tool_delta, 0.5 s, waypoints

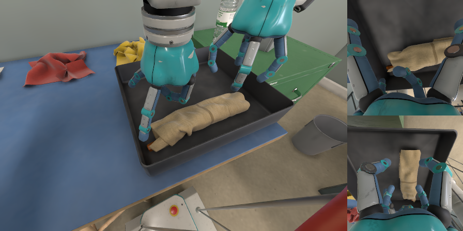R 131 156 239, 0 100 -1, -35 -1 -94, 78, tips 0 -46 123, 45 0 123, 0 45 123, -46 0 123. L -6 194 180, 0 100 0, 51 0 86, 126, tips 0 97 106, 97 0 108, 0 -84 118, 15 0 84. Base. Head -26 52. Camera 253, 0 78 62, 100 0 0

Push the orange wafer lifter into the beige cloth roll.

R500500500500500500501t500500500i500500500m500500500r500500500 L501497529500500500500t500501499i501500499m500500500r502500496 B500500500
